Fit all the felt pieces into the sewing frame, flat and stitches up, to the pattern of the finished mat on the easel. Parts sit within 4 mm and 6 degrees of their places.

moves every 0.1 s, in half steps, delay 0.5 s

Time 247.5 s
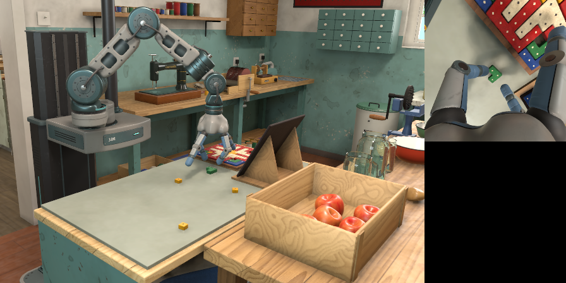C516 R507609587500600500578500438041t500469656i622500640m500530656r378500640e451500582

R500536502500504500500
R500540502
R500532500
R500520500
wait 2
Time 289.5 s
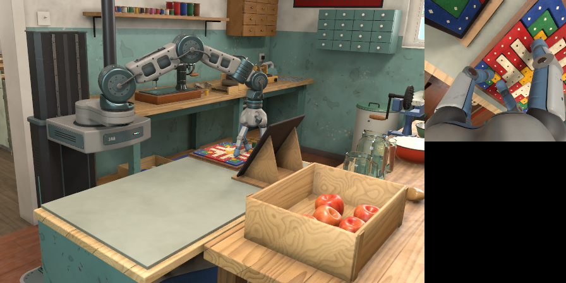C516 R546612632500600500423500564012t500484658i600500654m500515658r399500654e483520609

Rt500496500m500504500
Rt500493500i505500497m500506500r494500497
Rt500493500i513500491m500507500r488500493
Rt500494500i514500491r486500491
Ri513500491m500505500r486500490
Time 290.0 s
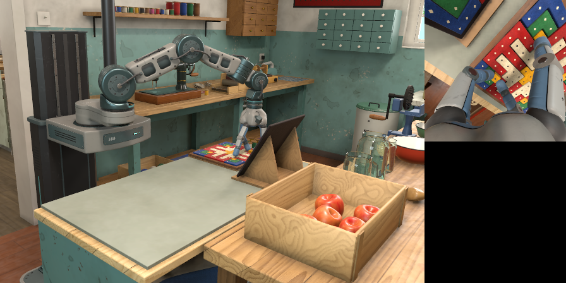C516 R546612632500600500423500564014t500484658i603500653m500516658r397500653e483520609

Ri509500494r489500491
Ri508500494r492500493
Ri506500495r495500496
hold
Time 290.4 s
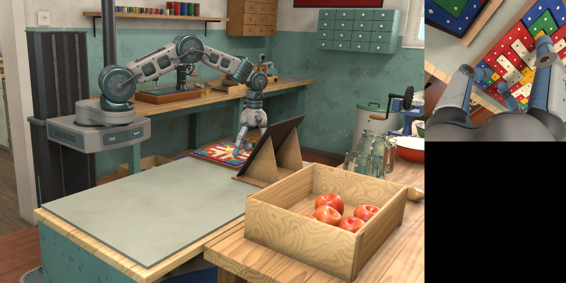C516 R546612632500600500423500564024t500478657i609500649m500521657r391500649e483520609

Rt500499501m500500501
Rt500500501
Rm500499501
Rm500499500
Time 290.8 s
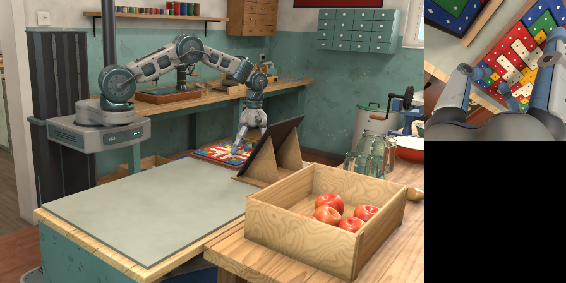C516 R546612632500600500423500564028t500476657i621500641m500524657r378500640e483520609

R500508498m500499500
R500506498
R500498498t500500501m500498500
R496488497t500493500m500506500
